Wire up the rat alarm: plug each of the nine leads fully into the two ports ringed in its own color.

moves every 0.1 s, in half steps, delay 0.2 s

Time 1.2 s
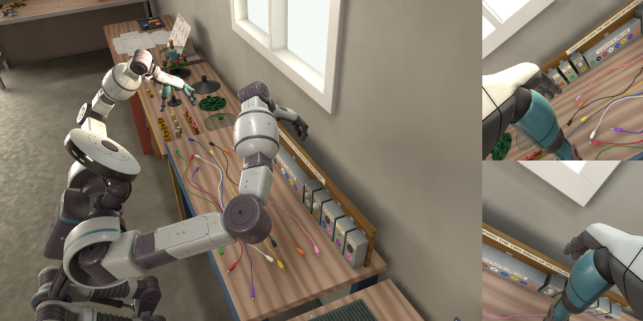C538 R531714556500600500596500529119t521486652i530630654m506630655e495701441 L416717640500600501405500470119t521514652i530370654m506370654e308735657

hold
R500496500e503508503 L500496500
R498486500e507516513 L498486500e507496502
R498474500e506514517 L498474500e510486506
R500462500e505506519 L498464500e510476506
R500452498e503498522 L500456498e514470505
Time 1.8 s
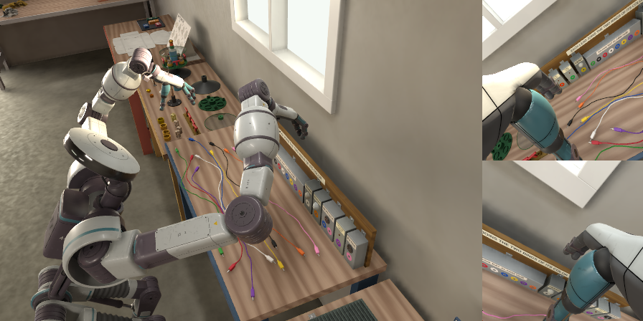C538 R530711556500600500596500529119t521486652i530630654m506630655e495703442 L416714640500600501405500470119t521514652i530370654m506370654e309735657

R498458499e500492518 L500456498e511468503
R498466500500500498500e499488513 L500464498e505470503
R500472500e500486510 L500472500e499474502
R500468500e499484511 L500468500e500472500
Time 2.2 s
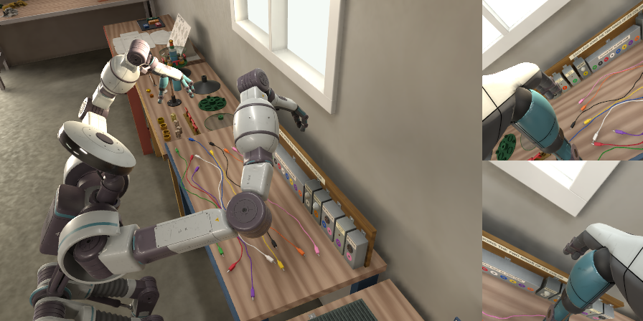C538 R530702556500600500596500529119t521486652i530630654m506630655e496702447 L416705640500600501404500470119t521514652i530370654m506370654e312729658

R500468500e499482511 L500468500501500498500e500472500
R500472500e498484509 L500472500e500474500
R500472500e498484509 L500472500500500500500e499472502
R500468500e498480509 L500468500e500468500
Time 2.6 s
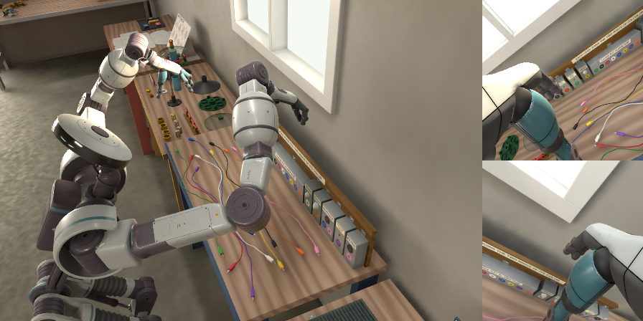C538 R530695556500600500596500529119t521486652i530630654m506630655e495699449 L416699640500600501404501470119t521514652i530370654m506370654e312722658

R500466500e496480509 L500464500e500466500
R500466500e499478511 L500468500e500468502
R500468500e496480509 L500468500e500470500
R500470500e496482509 L500468500e498470499
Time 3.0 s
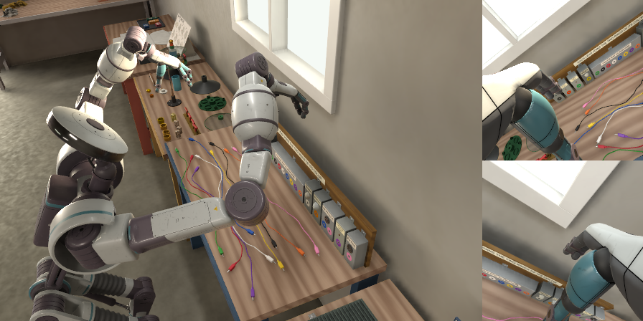C538 R530688556500600500596500529119t521486652i530630654m506630655e495695451 L416691640500600501404500470119t521514652i530370654m506370654e312715658

R498472500e498482507 L500472500e498470499
R500470500e496480509 L500472500e498470499
R500470500e496480507 L500472500e498470499
R500472500e496482507 L500472500e496470499
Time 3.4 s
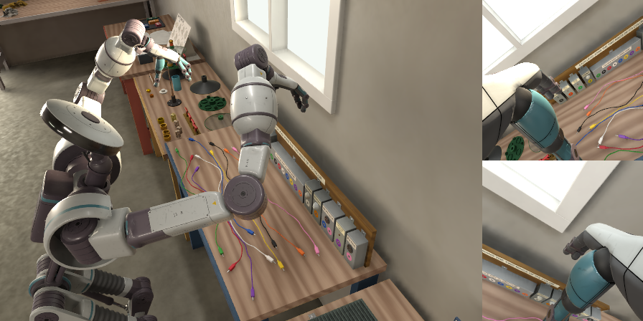C538 R530681556500600500596500529119t521486652i530630654m506630655e494691453 L416685640500600501404500470119t521514652i530370654m506370654e312709658

R500470500e496482509 L498468500e496468499
R500468500e495480512 L500468500e496466499
R500472502e495484512 L500470500e496466499
R500474502e495486512 L500472500e496468499
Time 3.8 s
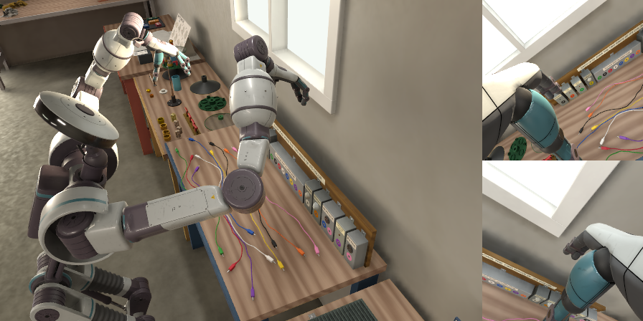C538 R530674556500600500596499529119t521486652i530630654m506630655e493686455 L416678640500600501404500470119t521514652i530370654m506370654e311702658

R502478501e493492514 L502474501e496468499
R504484499e493498514 L502482501e493472498
R504498501500500502500e495508514 L502494501e493482498
Re496510509 L502502500500500502500e498494499
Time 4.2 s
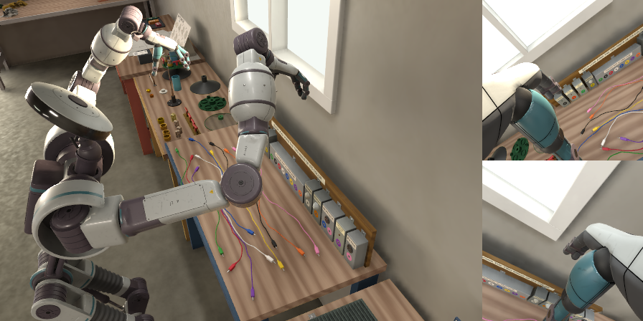C538 R530669556500600500596499529119t521486652i530630654m506630655e492683457 L416672640500600501404500470119t521514652i530370654m506370654e311694658

Re497506505 Le507504502
R500498500
L498496500
hold
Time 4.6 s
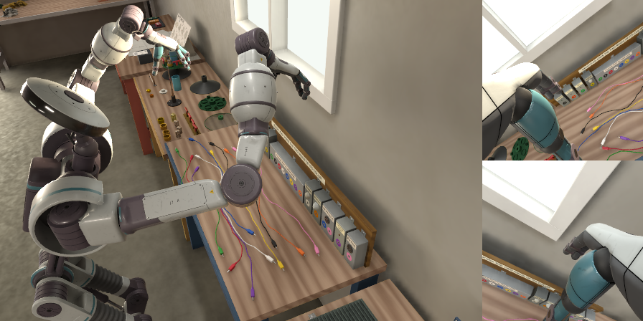C538 R531670556499600500596500529119t521486652i530630654m506630655e491685459 L417673640499600501404499471119t521514652i530370654m506370654e310692658

B495504501
B484511504
B472519508
B463525511
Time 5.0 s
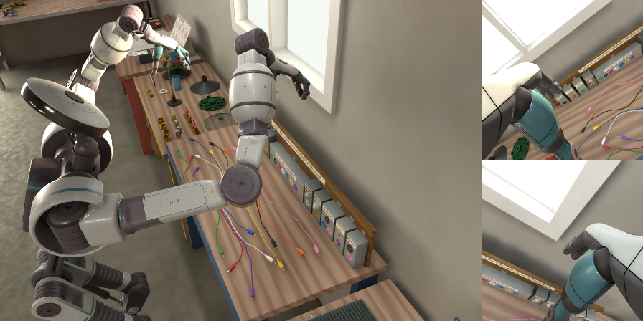C538 R530670557499600501596501529119t521486652i530630654m506630655e491685460 L416672641499600501404499470119t521514652i530370654m506370654e309693658

B458528512
B459527511
B465523509
B476516506
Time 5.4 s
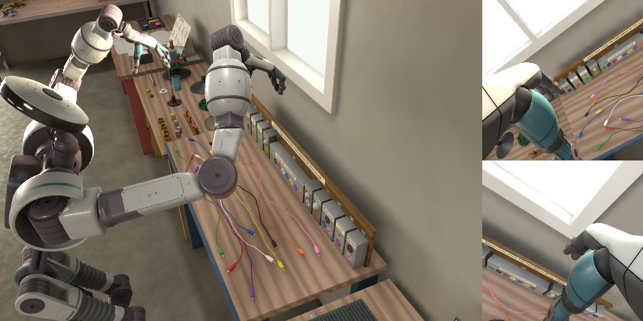C538 R507669569500600500595500533119t521486652i530630654m506630655e474685469 L390672649499600501406499467119t521514652i530370654m506370654e288692662

B490507502
hold
hold
hold
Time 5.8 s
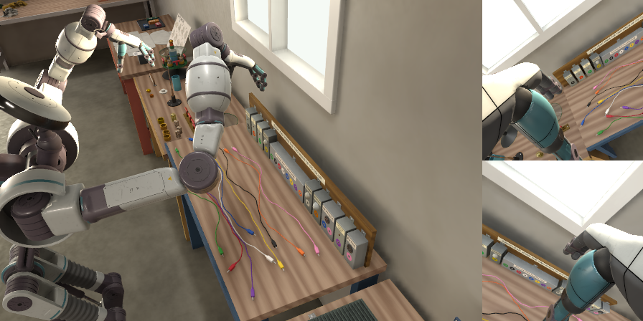C538 R495669574500600500594500534119t521486652i530630654m506630655e462685475 L376672653500600501406500466119t521514652i530370654m506370654e271693665

hold
hold
hold
hold
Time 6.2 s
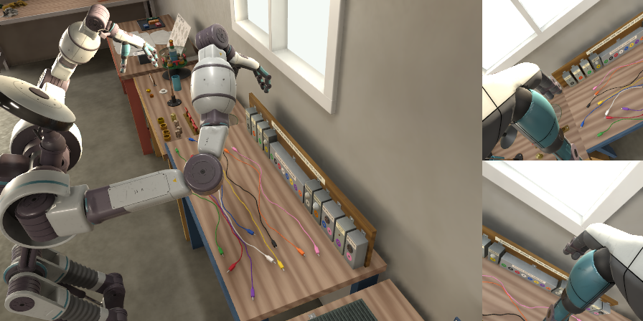C538 R497669573499600501594500534119t521486652i530630654m506630655e462685475 L379672652499600501406499466119t521514652i530370654m506370654e272692665

hold
hold
hold
Li499500500m500504500
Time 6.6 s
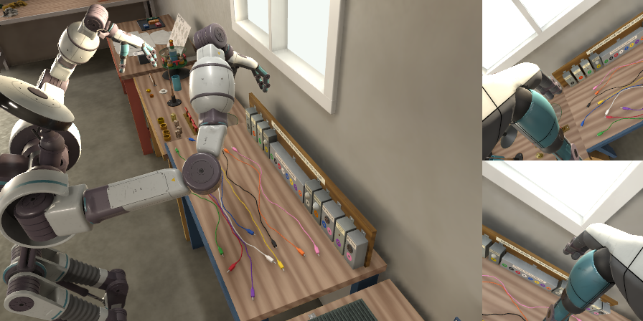C538 R497669574500600500594500534119t521486652i530630654m506630655e462685475 L379672652499600501406499466119t521514652i530370654m506370654e272693665

Li497500500m500529496
Li494500499m501562475
Li493500499m502564452
Lm502543448
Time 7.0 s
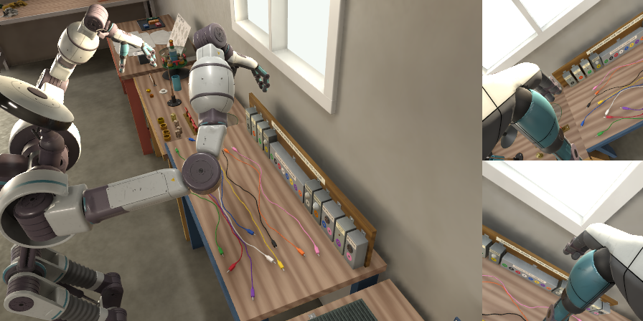C538 R497669574500600500594500534119t521486652i530630654m506630655e462685475 L378672652499600501406500466114t521514652i528371654m506388653e272693665

R500500500 Lm502517467
hold
Lm501502492
hold
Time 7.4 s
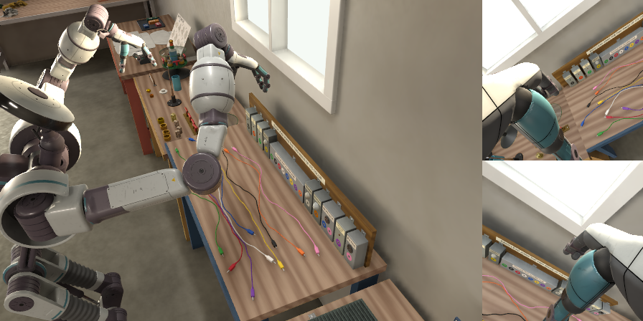C538 R497669574500600500594500534119t521486652i530630654m506630655e462685475 L379672652499600501406499466086t521514652i522371653m508444599e272693665

Lm500500496
hold
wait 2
Ri498500500m500484500
Ri495500500m500452488
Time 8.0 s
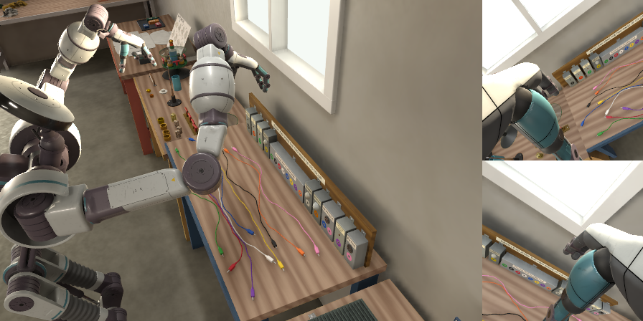C538 R497669574500600500594500534119t521486652i530630654m506630655e462685475 L379672652499600501406499466085t521514652i522371653m509445593e272693665

Ri493500499m502431459
Ri494500499m503443442
Rm503472452
hold
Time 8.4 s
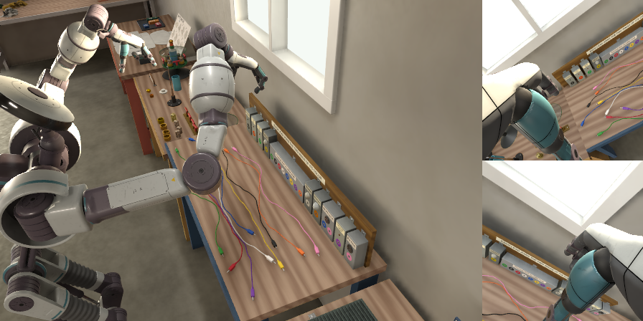C538 R497669574500600500594500534099t521486652i525629653m506583642e462685475 L378672652499600501406499466085t521514652i522371653m509445593e272693665

Rm500499493
hold
hold
hold
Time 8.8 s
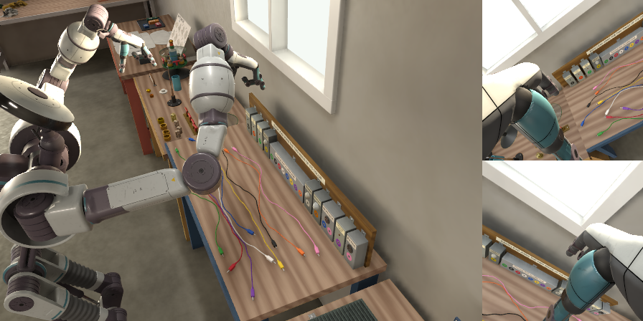C538 R497669574500600500594500534085t521486652i522629653m508554593e462685475 L378672652499600501406499466085t521514652i522371653m509445593e272693665

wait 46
R509518487496500499500t500501500i499493502e503496481 L508522500502500501500t500499500i499508502
R520536472491500496500t500504501i499488502e507488455 L516548500504498501500t500496501i499512502
R531552459488502495500t500507502i500486502e508478432 L527568500505498503500t500493501i500514501
R536560452486502495500t500510501i500488500e506468424 L531578499507498502500t500490501i500512500
R537564450486502495500t500511501i500489500e505486435 L533584500507498502500t500489501i500510500
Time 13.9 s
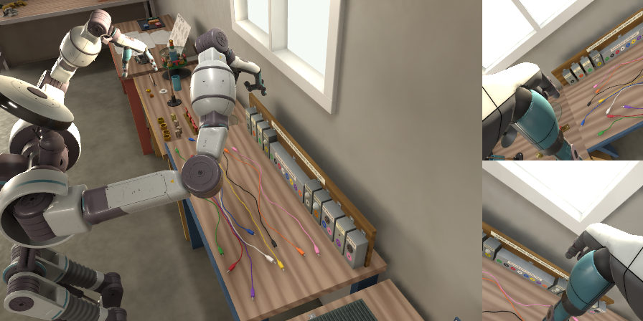C538 R500675570502600496594500534079t522488652i521620655m508554593e463684470 L381679653498600503406499465078t522511652i521380655m509445593e271694664

R537568450486500495500t500511500i500489500e506518449 L531588501507498502500t500489500i500510500
R538564452486500495500t500510499i500489500e505524462 L532586503509500502500t500489500i500511500
R538566454484502496500t500510500i500489500e504526464 L531586501509500504500t500489500i500511500
R531554459486502495500t500510500i500489500 L529570499507498502500t500489500i500511500
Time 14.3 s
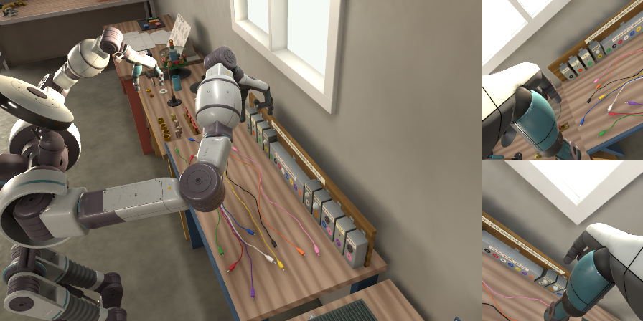C538 R508689558506599485595500533058t522502654i521606655m508554593e464682456 L388697653496600508407499464058t522498653i521394654m509445593e270699664

R524548465489502497500t500510500i501489500 L520558499504498501500t500489500i501511500
R514522480t500510500i501489500 L510532500t500490500i501511500
R502506493t500510500i501489500 Lt500490500i501511501
R498500500t500510500i501489500 Lt500490500i501511501
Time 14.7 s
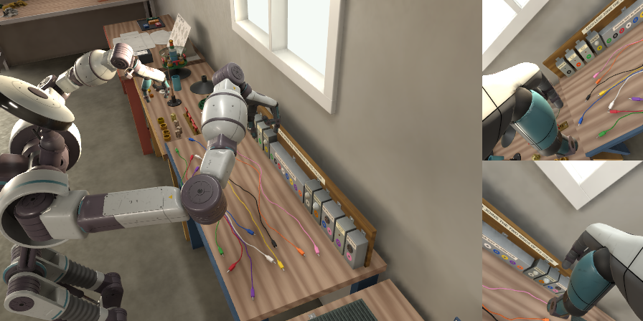C538 R514700549508597476595500531039t522514653i522592655m508554593e465687449 L393712653493599512407498463038t522485653i522407654m509445593e270701664

Rt499510500i500495500 Lt500490500i501505500
Rt499511500i500495500 Lt500490500i501505500
Rt500511500 Lt500489500
Rt501502499i501496499m500500499 Lt500498499i500507499m500500499
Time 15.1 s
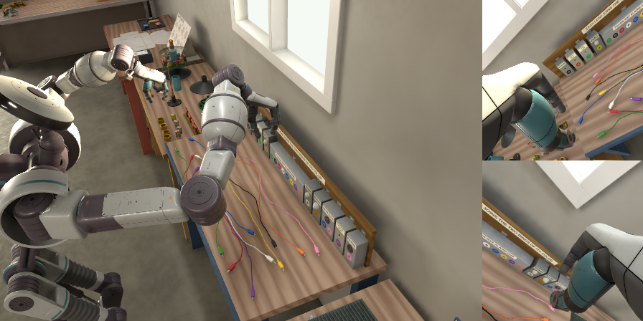C538 R514700549508597476595500531022t521526654i523582655m508554593e465688449 L393712653494599512407499463021t522473653i523418655m509445593e270701664

Rt501512497i502486496m500500497 Lt501488497i502516496m500500497
Rt500502500i500501500m500500499 Lt500499500i499500500m500501500
Rt499502500i499503501m500500501 Lt500498500i500499500m500500501
Rt500499500i500503501m500500501 Li499491502e508510500
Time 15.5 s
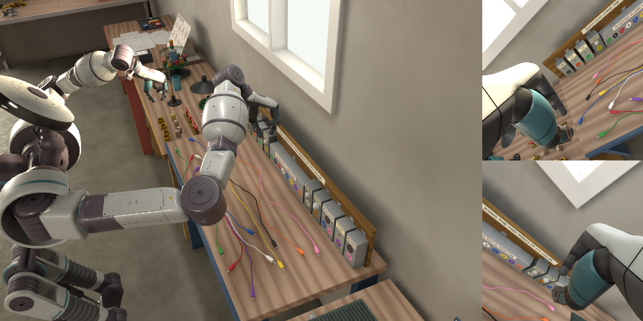C538 R514700549508597476595500531007t522536652i524573653m508554592e465688449 L393712653494599512407499463006t522463652i525429653m509445591e270701664

Rt501511497i502489497m500500498 Lt499500501
Rt500499500i500501500m500500501
Rt500505499i500497499m500500499 Le506510501
Rt499495502i498509502m500500502 L500500500
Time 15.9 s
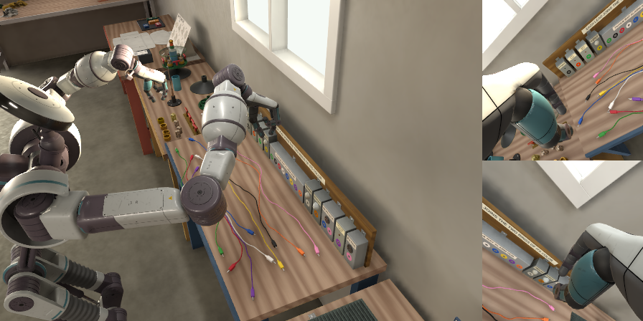C538 R514700549508597476595500531002t522541651i525571653m508554591e465688449 L393712653494599512407499463010t522464653i524422655m509445593e270703664

Le511516501
Rm500500501
Le511516501
hold
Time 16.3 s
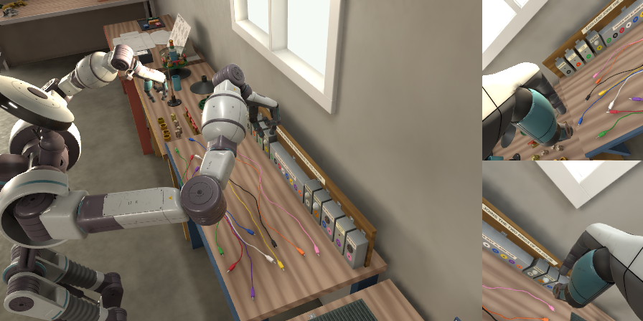C538 R514700549508597476595500531009t521537653i523578654m509554593e465688449 L393712653494599512407499463010t521464654i524421655m509445593e272705664

Le513520501
L498500500e515522501
Le515524501
Le515524501
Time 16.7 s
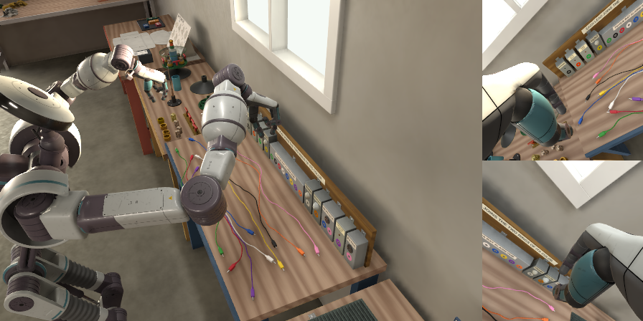C538 R514700549508597476595500531010t521536653i523579655m509554593e465688449 L393712653494599512407499463010t521464654i524421655m509445593e274709665

Le521528501
Le521530501
Le525532500
Le529536499
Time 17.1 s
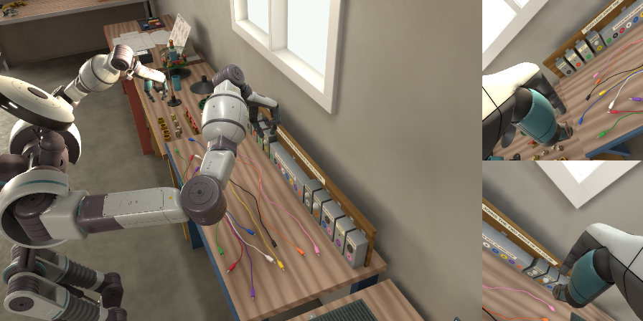C538 R514700549508597476595500531010t521536653i523579655m509554593e465688449 L393712653494599512407499463010t521464654i524421655m509445593e277715665

Le533540498
Le532542496
Le538544495
Le534536496
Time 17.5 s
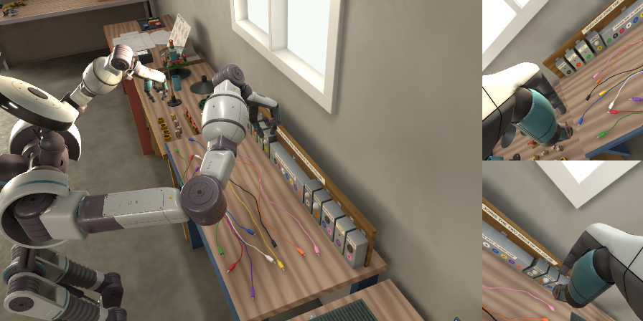C538 R514700549508597476595500531010t521536653i523579655m509554593e465688449 L393712653494599512407499463010t521464654i524421655m509445593e283723664

hold
hold
hold
hold
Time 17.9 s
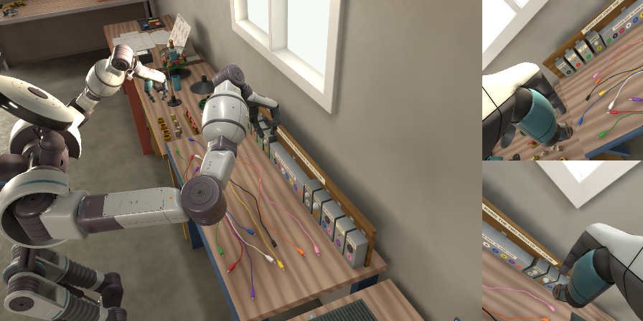C538 R515700549508597476595500531010t521536653i523579655m509554593e465688449 L394712653494599512407499463010t521464654i524421655m509445593e289731664

hold
R509522487496500499500 L519518502505498503500e491474506
R520544474491500498500 L540536503509496504500e490458511
R530560464489500497500 L554548503512496505500e505460511
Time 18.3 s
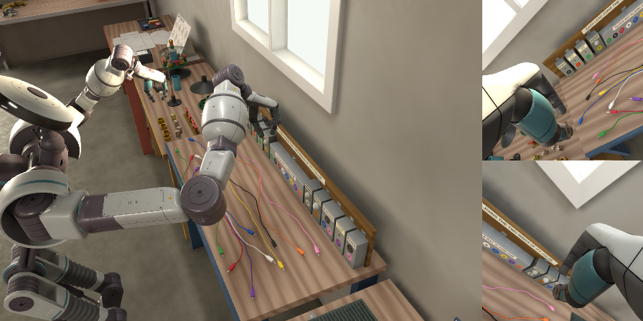C538 R514700549508597475595500531010t521536653i523579655m509554593e465688449 L394712653494599513407499463010t521464654i524421655m509445593e289730664

R533566459488502495500 L563554503514496507500e531482511
R534574455486502495500 L569562504518496506500e561516504
R536582452484500494500 L575570504518494506500e576534500
R538580454484500494500 L579570503518494508500e585542496
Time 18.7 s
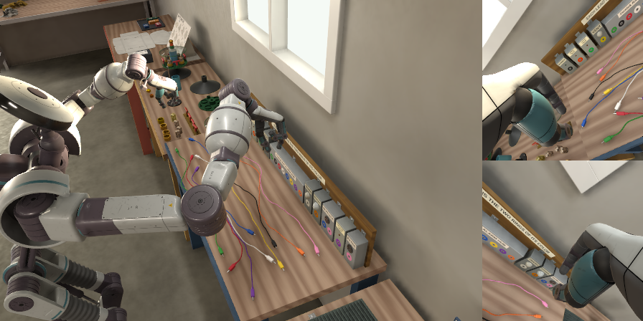C538 R521714540511594467595500530010t521536653i523579655m509554593e465692444 L405723654487597522409497460010t521464654i524421655m509445593e291723666

R538584452484502494500 L579570501520496507500
R539582449484502494500e496526476 L579570501520496507500
R537582450484502494500e496524476 L577572502520494507500
R537580450484502494500e497524480 L577570504520494507500
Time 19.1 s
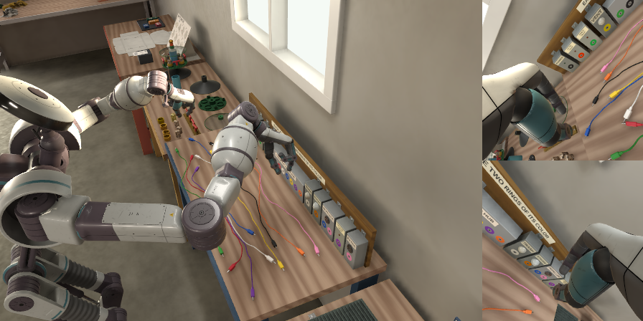C538 R529732529515588455595499530010t521536653i523579655m509554593e464699437 L422738656481592534411498455010t521464654i524421655m509445593e309732665

R536584452484500494500e496530483 L579572503521496509500
R538580454484500494500e494528485 L579570503523496509500
R537584450484502494500e495530489 L577572504522496507500
R537584450484502494500e496532491 L577572504520496507500
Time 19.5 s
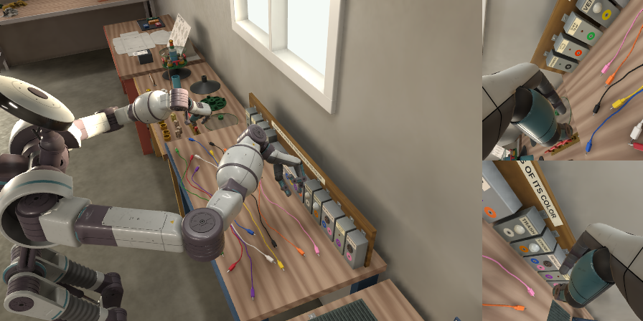C538 R537749518518581445596499529010t521536653i523579655m509554593e463705433 L438753658472585545413498451010t521464654i524421655m509445593e327742660

R537582450484500494500e496532493 L577572504520496507500
R538582452484500494500e495530495 L579570503520496507500
R537584450484500494500e496532499 L577570504520496507500e574536451
R538580452484500494500e496530501 L579564503520496507500
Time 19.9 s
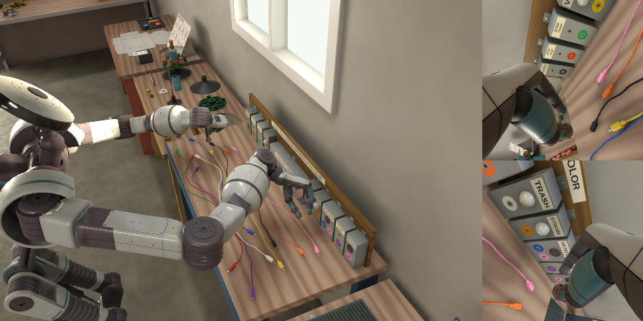C538 R546767506520573435596498528010t521536653i523579655m509554593e462711431 L454768659465575556415500447010t521464654i524421655m509445593e343749653

R537578450484502494500e495532503 L579562503518496508500
R532562455488500495500e497526503 L571544503514498505500
R527542467495500497500 L556526503509500502500
R513524478 L531512501
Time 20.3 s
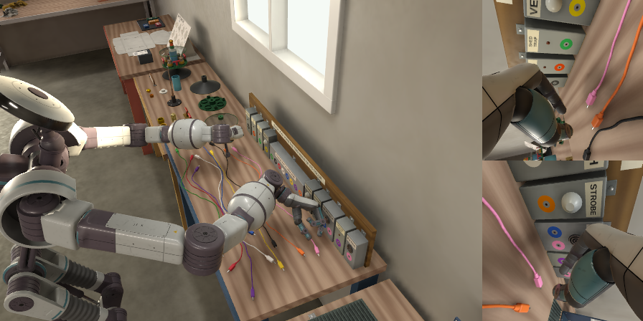C538 R554784495522563426596498527010t521536653i523579655m509554593e461718432 L471780661458565563418502443010t521464654i524421655m509445593e360754642

L512502499
hold
hold
hold
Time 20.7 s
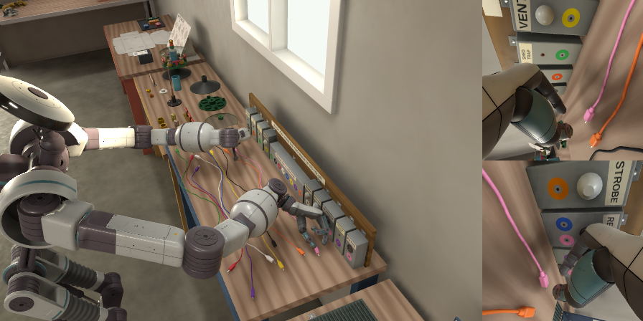C538 R556788491522562425596498527010t521536653i523579655m509554593e461721431 L477783661457563565418503443010t521464654i524421655m509445593e367755637

hold
hold
L502500500
hold
hold
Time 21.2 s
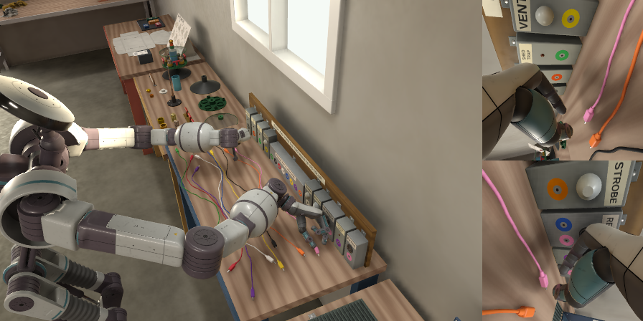C538 R556788491523563425596497527010t521536653i523579655m509554593e461721431 L477783661458563565418503443010t521464654i524421655m509445593e367755638

hold
Re496516499
Re491536496
R500502500e486550495
Re485554498
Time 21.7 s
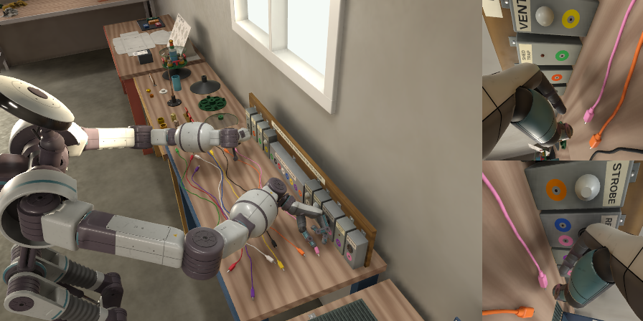C538 R556788491523563425596497527010t521536653i523579655m509554593e460722431 L477783661458563565418503443010t521464654i524421655m509445593e367755637

Re484554500
Re482554502
Re480552503
Re481552507
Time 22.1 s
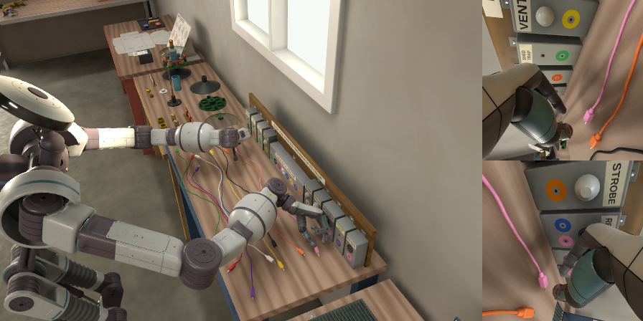C538 R557788491522563426596498527010t521536653i523579655m509554593e457733430 L477783661458563565418503443010t521464654i524421655m509445593e367755637

Re480552509
Re478552512
R500500500
Re493516504
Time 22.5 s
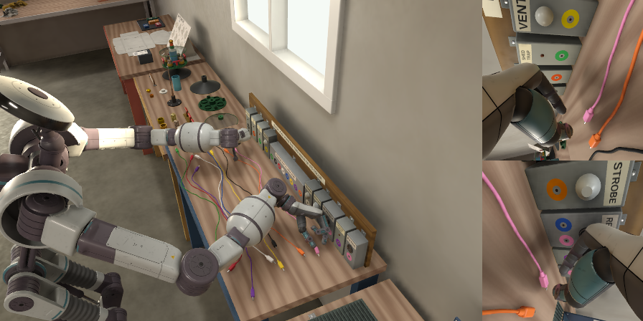C538 R556788491522563426596498527010t521536653i523579655m509554593e453745432 L477783661458563565418503443010t521464654i524421655m509445593e367755637

hold
hold
R500500500
hold
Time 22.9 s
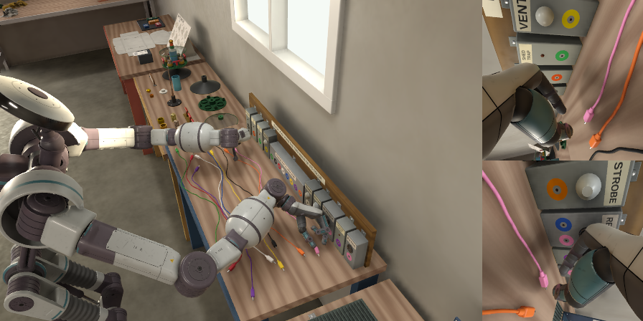C538 R556788491523563425596497527010t521536653i523579655m509554593e451749433 L477783661458563565418503443010t521464654i524421655m509445593e367755637

R498506500 L500508498
R494514501 L502520491500502500500
R494522501500502500500 L503530489500504500500
R496526501 L503534489500504500500
R498524500500502498500 L502536491500504500500
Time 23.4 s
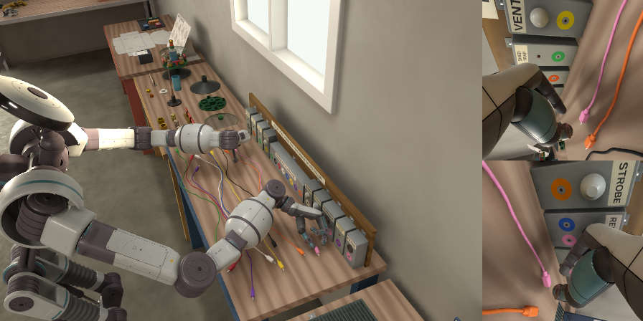C538 R556790491523562425596497527010t521536653i523579655m509554593e451750433 L477786660458563565417503444010t521464654i524421655m509445593e367756637

R500520500 L501532496
R500514500 L500524500
R500512500 L500516500
R500508498 L500510500
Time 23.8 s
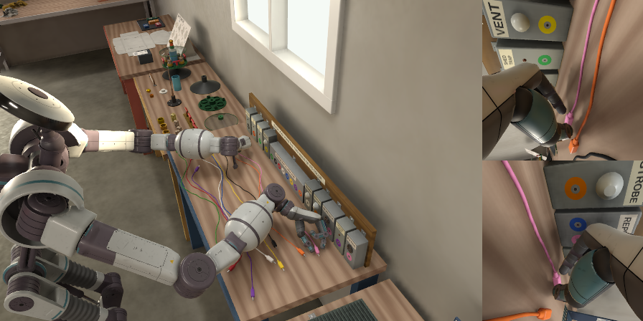C538 R555795491522562425597497526010t521536653i523579655m509554593e450752434 L478792658460563566416503446010t521464654i524421655m509445593e366759635

hold
Rt501500500
Lt501500500
R500504500 Lt501498500
R498506500t501504500i500497500 L500508500500500500500t501494500i500504500
R496506501i501496500 Lt501493500i501505500
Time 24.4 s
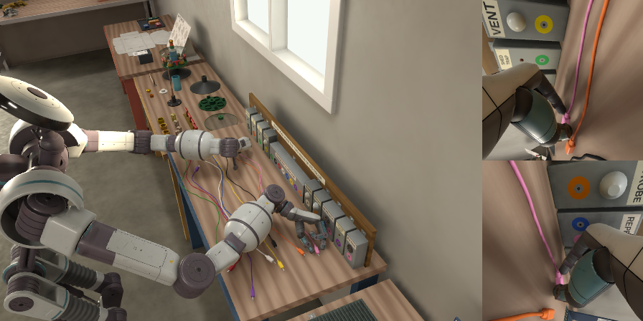C538 R555796491522562425597496526010t520537653i523580655m509554593e450753434 L478794658460563567416503446010t520463654i523421655m509445593e366760635

R496506501t501504500 Lt501493500i501506500
R499506502t501504500i501494500 L498510500498498500500t501494499i501508499
R499506502t501504500i501493500 Lt501494499i501509499
Rt501504500i501492499 Lt501495500
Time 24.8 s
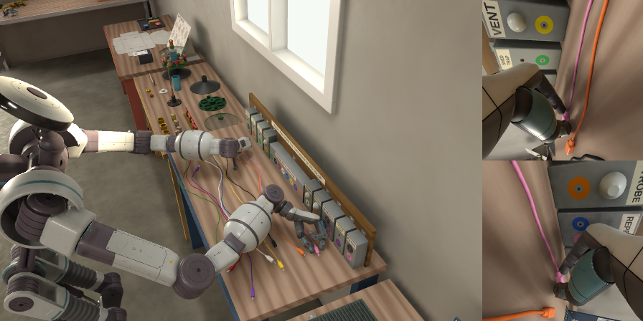C538 R555796491523562425597496526006t521540653i523579655m509554593e449753434 L478794658460563567416504446003t521457654i523422656m509445593e366760634

Rt500504500i501490499 L499510502t500501500
Rt500504500i501490499 Lt501496499i502511497m500500499
R500502500t500504500i501490499 L499506502t502491496i503516495m500501496
R500494500t501502499i502492497 L498498500t502486495i503519494
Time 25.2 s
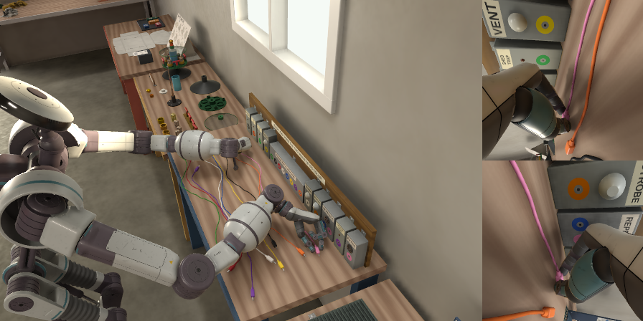C538 R554796492523562425597496526001t521544653i523576656m509554593e449753434 L478794658460563567416505446000t521455654i523423657m509445593e366760634

R500482500t501508497i502488496m500500497 L498484500m500500496
R500466500t502514495i502487495m500499496 L498468500t502486496m500500496e503482512
R500468498t502510497i501492498 L500466500t502490497i502511496m500500496
R500484498t502508498i501494498m500500496 Lt501494498i501507498m500500496
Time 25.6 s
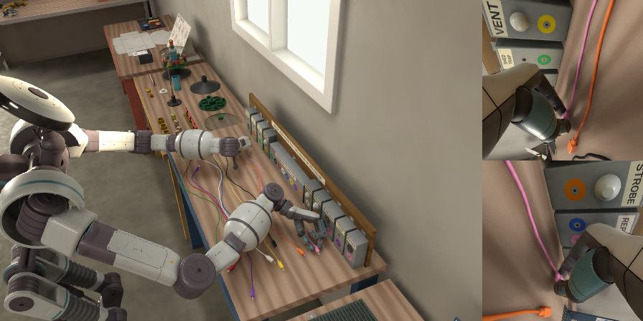C538 R554793492522562425597496526000t521543653i524572655m509555592e450753434 L478792658460563566416504445000t521455653i524427655m509446589e366760635

Rt502507498m500500496 Lt502492498m500500496
Rm500500496 Lm500500496
Rm500500496 Lm500500496
hold
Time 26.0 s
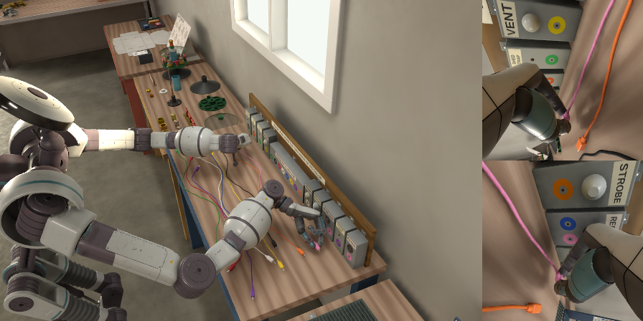C538 R554790492522562425597497526000t521544653i524573655m509554587e450751433 L478789658459563566416503445000t521455653i524427655m509446584e366757636

Rm500500496 L498498500m500499498
L496500501
hold
Rm500501498
